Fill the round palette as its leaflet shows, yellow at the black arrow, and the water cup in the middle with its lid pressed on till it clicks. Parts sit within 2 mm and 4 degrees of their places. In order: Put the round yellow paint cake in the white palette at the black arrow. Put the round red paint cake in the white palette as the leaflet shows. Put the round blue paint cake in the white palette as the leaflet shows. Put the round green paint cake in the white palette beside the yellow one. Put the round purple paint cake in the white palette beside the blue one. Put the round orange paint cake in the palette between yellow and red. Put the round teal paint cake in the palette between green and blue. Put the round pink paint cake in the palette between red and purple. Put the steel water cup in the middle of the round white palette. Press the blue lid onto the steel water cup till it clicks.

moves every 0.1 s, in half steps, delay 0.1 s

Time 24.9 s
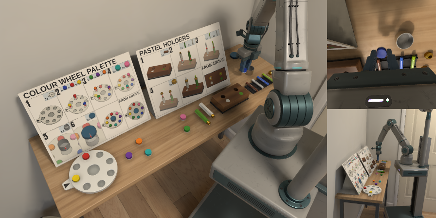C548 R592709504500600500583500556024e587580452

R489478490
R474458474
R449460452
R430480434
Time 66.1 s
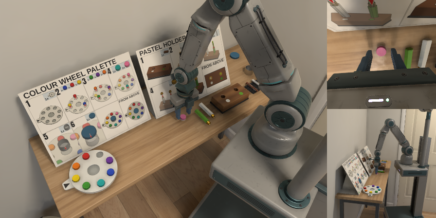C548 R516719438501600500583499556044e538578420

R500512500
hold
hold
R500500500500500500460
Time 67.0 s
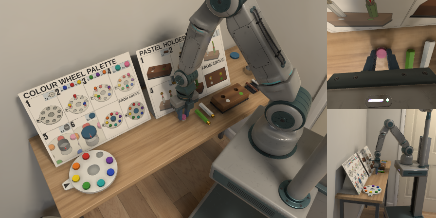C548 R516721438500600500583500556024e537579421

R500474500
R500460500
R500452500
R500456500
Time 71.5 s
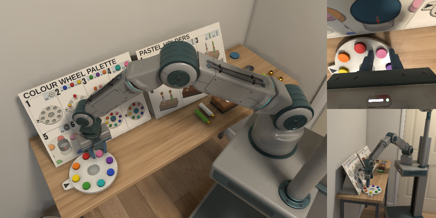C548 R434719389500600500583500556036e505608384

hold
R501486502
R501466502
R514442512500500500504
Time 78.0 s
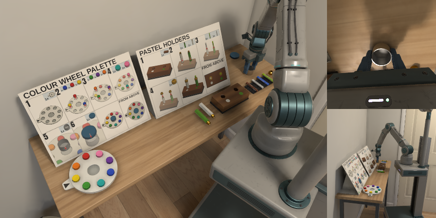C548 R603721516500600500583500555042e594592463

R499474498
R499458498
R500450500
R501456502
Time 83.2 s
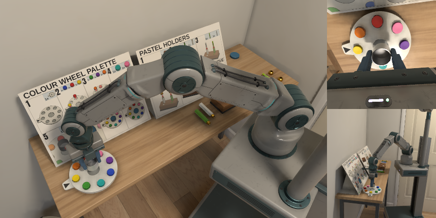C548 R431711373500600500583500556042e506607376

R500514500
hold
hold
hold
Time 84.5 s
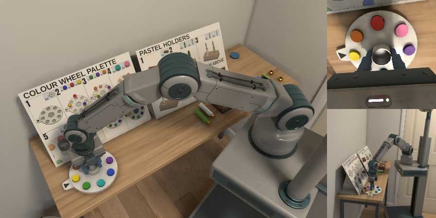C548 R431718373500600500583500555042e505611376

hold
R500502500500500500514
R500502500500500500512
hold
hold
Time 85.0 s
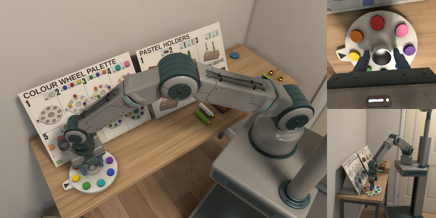C548 R431718373500600500583500555054e505611376

R501488502
R501468502
R514444513501500502500
R538426532503500501505
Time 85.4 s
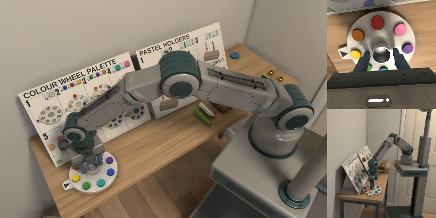C548 R432713373500600501583500555054e507607376

R564432553503500501504
R583458571503500501500
R593484580503500501500
R596494581503500501500
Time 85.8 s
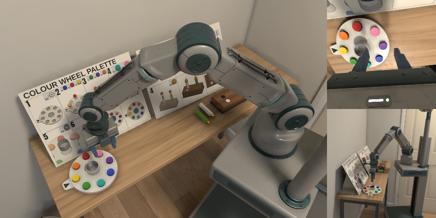C548 R448703387498600503583500555058e518590382

R598498580503500501503
R598500582503500501500
R597500583503500501505
R597498583503500501500
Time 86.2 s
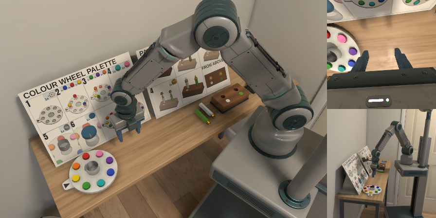C548 R468703403497600504583500556063e528579390

R597498583503500501500
R597500583504500500500
R596500581504500500504
R596500581503500503500
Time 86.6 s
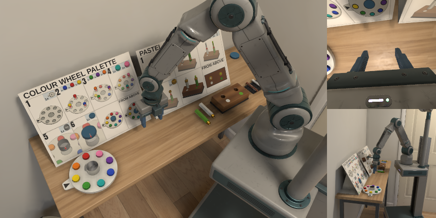C548 R489703420496600506583500556067e538572398

R597498583503500503500
R597498583
R596500581504502500504
R594500582505502502500
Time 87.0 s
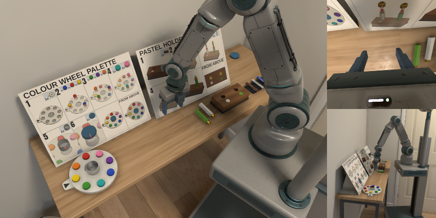C548 R509703437494599509583500555071e548568407

R596500581
R597498583503500501500
R597500583505500502500
R594500582505500502500
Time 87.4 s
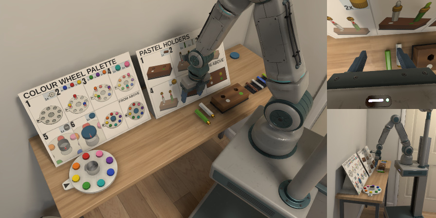C548 R529703454492599511583500555071e559566418

R594500582503500503500
R594500582503500503500
R597500583
R596500581504500500500
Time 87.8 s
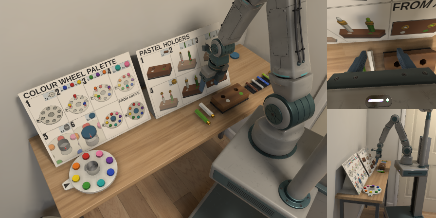C548 R549703471491599514583500556071e573566428

R597500583505500502500
R597500583
R597500583503502503500
R594500582
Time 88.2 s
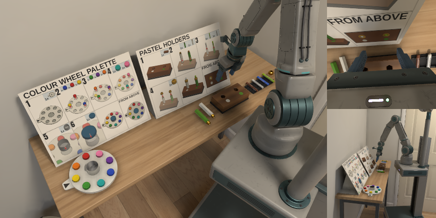C548 R567703486490598516583500556071e585568435

R591500585503500503500
R582498595503500503500
R567500604503500503500
R547500615504500500500
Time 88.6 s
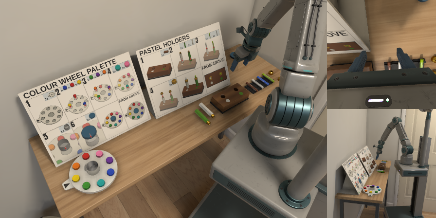C548 R585703504488598518583500555071e600573442

R528500621504500500500
R510500624
R500504626503500501500
R496510626503500503500
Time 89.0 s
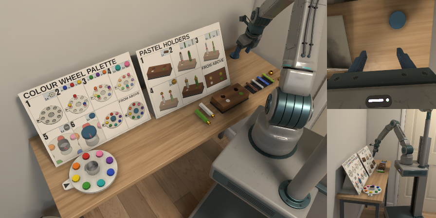C548 R591703532487597520583500556071e604586457

R497520610
R498530581503502501500
R498536551
R498534525503500501500
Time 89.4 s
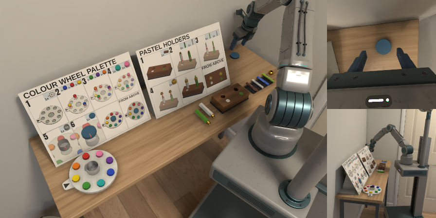C548 R590708550486597520583500555071e604597466

R499526509
R499518503
R498510501
hold
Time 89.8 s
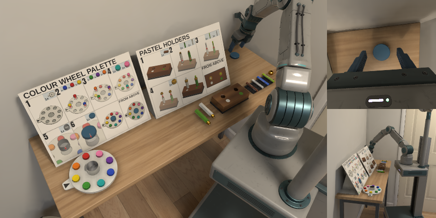C548 R590713552486597521583500556071e604603469

hold
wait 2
R501514497
R501526493
R501534493
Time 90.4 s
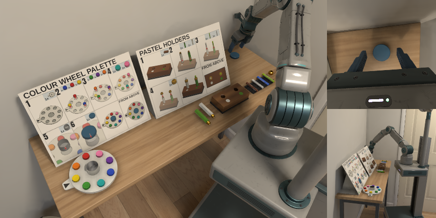C548 R590714552486597521583500556071e604603469

R501528497
R500522500
R500514500
R500512500
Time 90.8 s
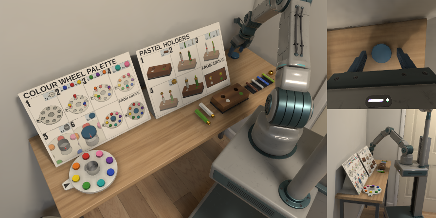C548 R590720551486597521583500556071e605607471

R500508500
R500504500
hold
R499500498500500500460
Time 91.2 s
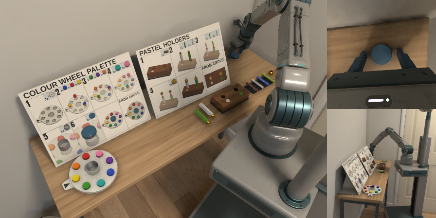C548 R590721551486597521583500556071e605608472

R500500500500500500460
R500500500500500500460
R500498500500500500490
R500496500500500500490
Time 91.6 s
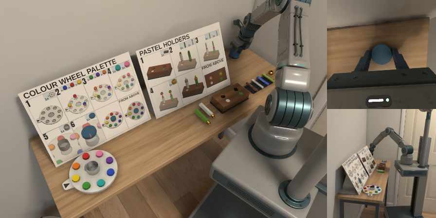C548 R590722551486597521583500556051e605608472

R500486500500500500490
R500474500
R500460500
R499452498
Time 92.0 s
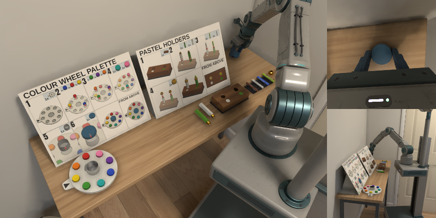C548 R590718551486597521583500556051e605605470

R500456500
R500466500
R500482500
hold
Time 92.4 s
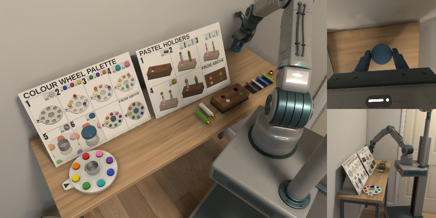C548 R591710551486597521583500555051e604600468

hold
hold
R502478484
R505460461
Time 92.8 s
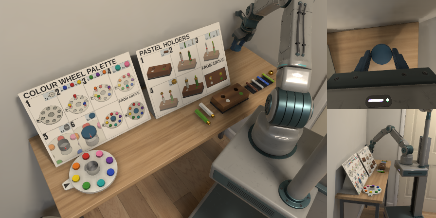C548 R591708550486597521583500555051e605599467

R510462426
R513484399
R516496386
R513498383
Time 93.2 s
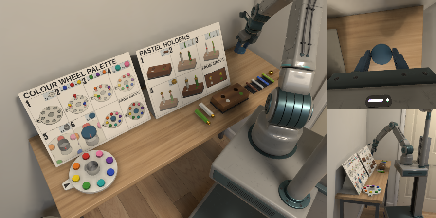C548 R593703531486597522583500555051e607586455

R507498384
R498500385
R477500392
R452500399499500498500
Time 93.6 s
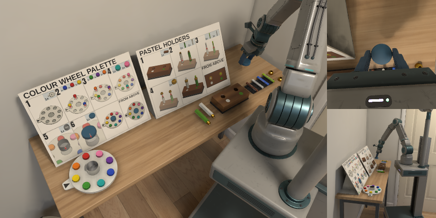C548 R592703508485596522583500555051e608576444

R428500413
R412500427
R407500436
R403500437
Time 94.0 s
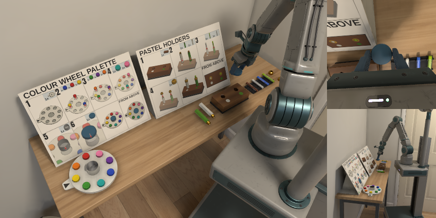C548 R575703492486597522583499555051e595570438

R403500437
R403500437
R404500435
R404500435
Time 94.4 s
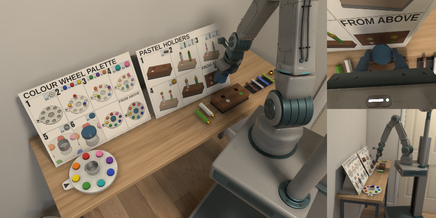C548 R554703479486597522583500555051e579567432

R406500434
R408500433
R409500430
R408500428
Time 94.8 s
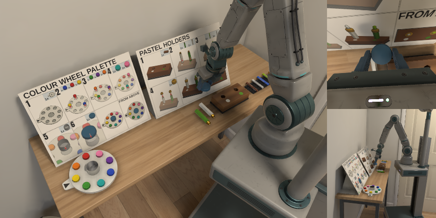C548 R535703465486597522583500555051e563566422

R407500427
R409500426
R411500425
R411500425
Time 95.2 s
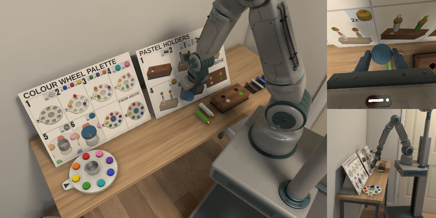C548 R518703452486597522583500555051e552567411

R413500424
R412500422
R414500422
R414500422
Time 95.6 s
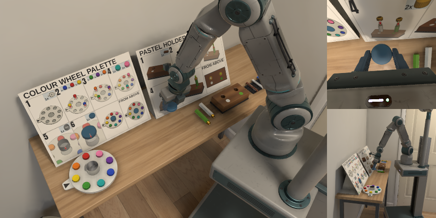C548 R497703434486597521583500555051e538571391

R416500421
R416500421500500500500
R416500421
R416500421
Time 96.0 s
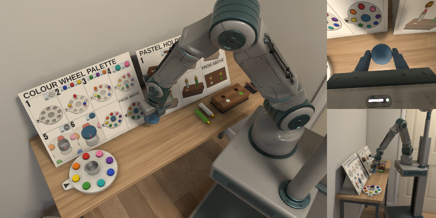C548 R482703420486597522583500555051e533575378

R416500421
R417500423
R416500421
R416500421
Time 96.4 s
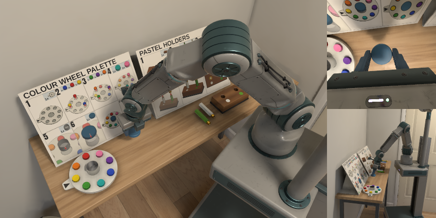C548 R462703401486597522583500555051e527585362

R414500422
R415502423
R415502423
R417502425e472560464
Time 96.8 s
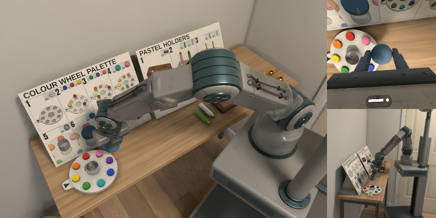C548 R444703385486597522583500555051e521595354

R428504435
R446508449
R465514469
R480518485
